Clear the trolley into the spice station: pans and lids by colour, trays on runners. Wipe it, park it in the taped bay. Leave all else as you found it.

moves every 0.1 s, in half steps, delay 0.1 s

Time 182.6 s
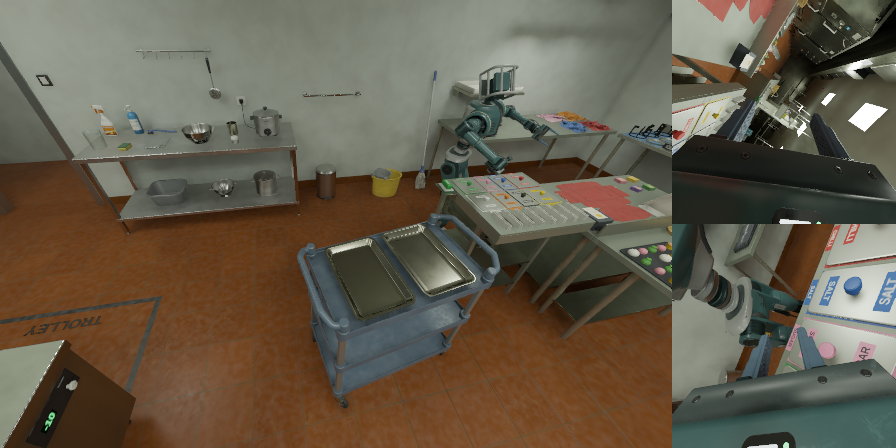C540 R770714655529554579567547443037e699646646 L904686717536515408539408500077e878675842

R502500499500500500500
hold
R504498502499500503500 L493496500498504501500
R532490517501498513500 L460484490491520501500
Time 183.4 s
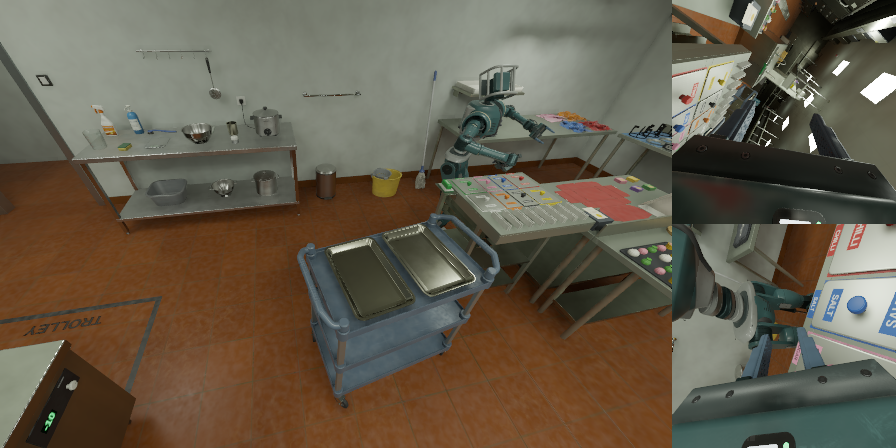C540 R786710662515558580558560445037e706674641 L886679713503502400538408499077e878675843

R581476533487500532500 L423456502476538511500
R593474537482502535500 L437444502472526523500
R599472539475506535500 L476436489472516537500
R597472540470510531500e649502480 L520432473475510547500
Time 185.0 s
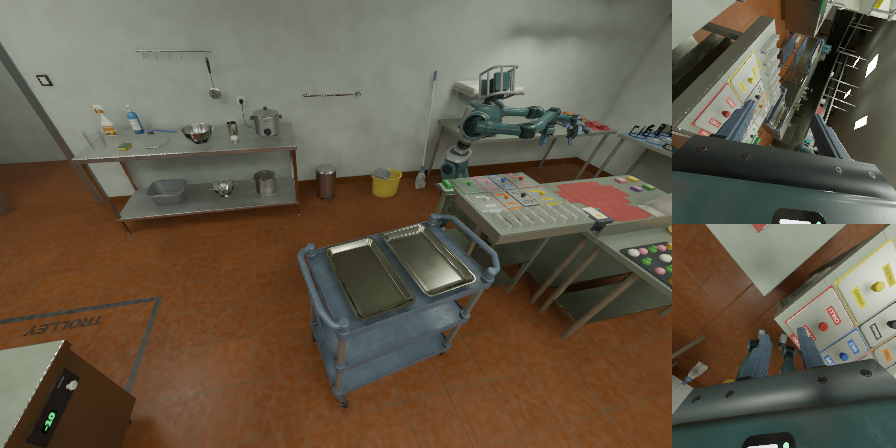C540 R872685690513597480468485406037e805645657 L911671679456540420482408464077e895660786

R575476521473528470500 L509504496
R539486513486514483500
R514496503 L500502500500500500500
R503502498501500497500
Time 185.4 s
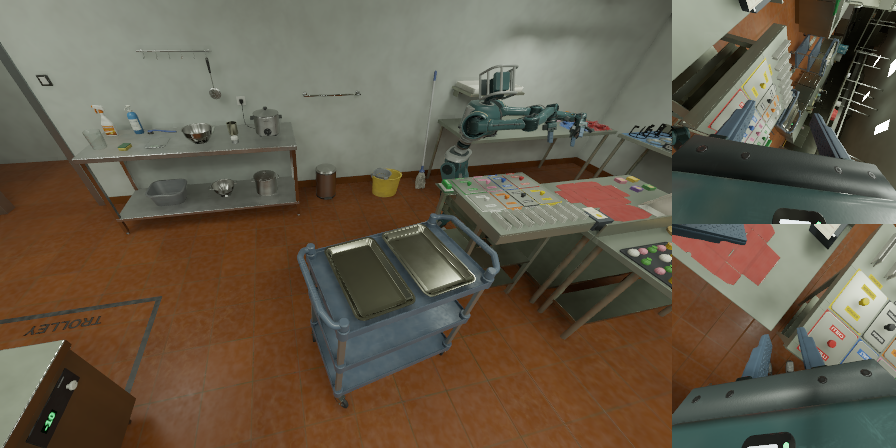C540 R882682693523591465453479414037e810641666 L912672678457544421479410462077e895658784

hold
hold
hold
hold
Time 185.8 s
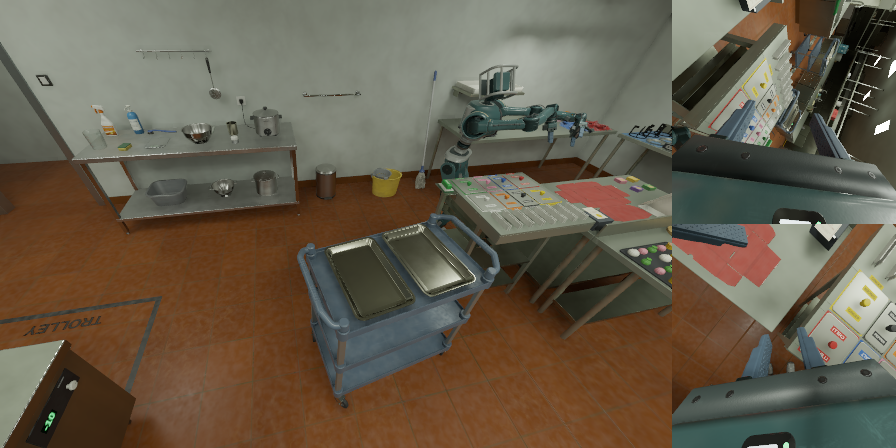C540 R882682693524591465453479414037e810642666 L912672678457544421479410462077e895658784

hold
B498498500
B494495500
B489492500
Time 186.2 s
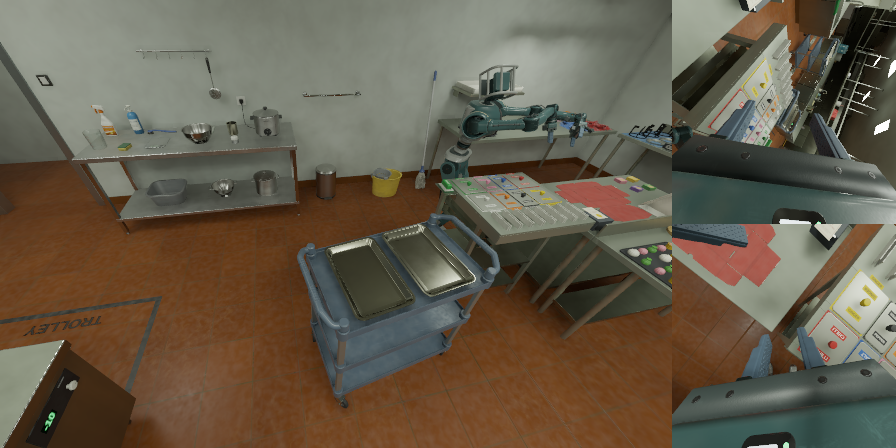C540 R882682692524591465454479414037e810642666 L911672678457544421479410462077e894658784

B485489500
B481485499
B477482499
B473479499
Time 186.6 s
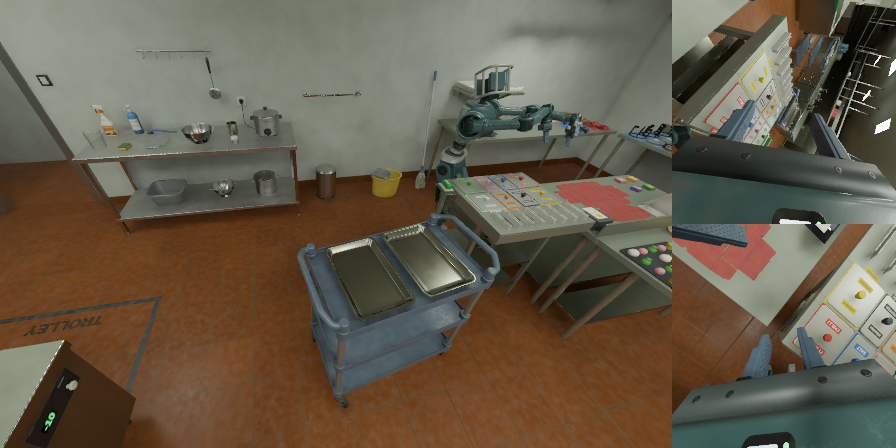C540 R870682692524591465453479414037e798642666 L900672678457544421479410462077e883658784

L497498499 B470476500
B466473500
B464471499
B461470499
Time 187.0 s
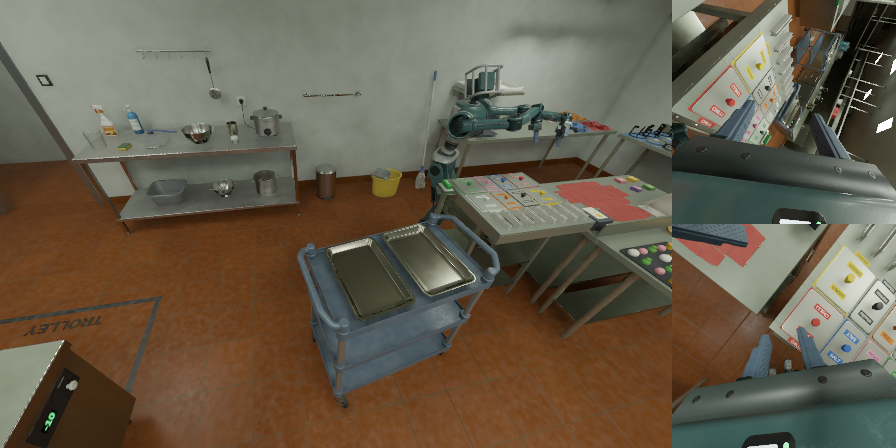C540 R851682692524591465453479414037e779642666 L881672678457544421479410462077e864658784

B459468499
B457466499
B454464499
B453464499
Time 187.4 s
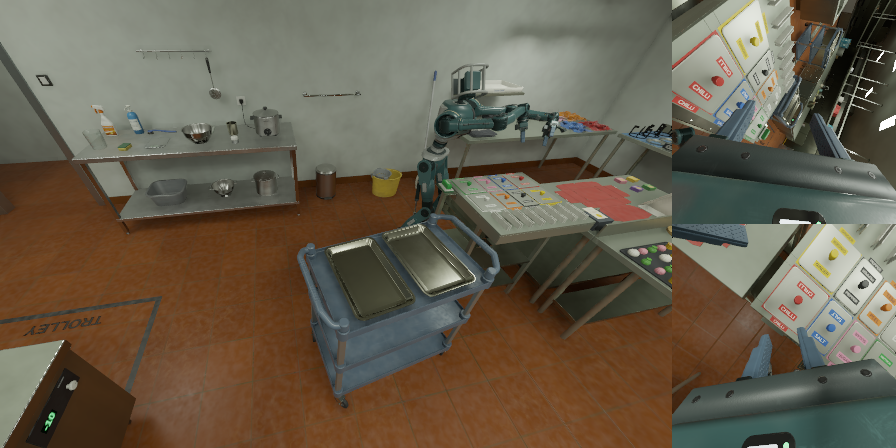C540 R830682692524591465453479414037e761642667 L859672678457544421479410462077e846658784

B452463499
B452462499
B451462499
B452462498
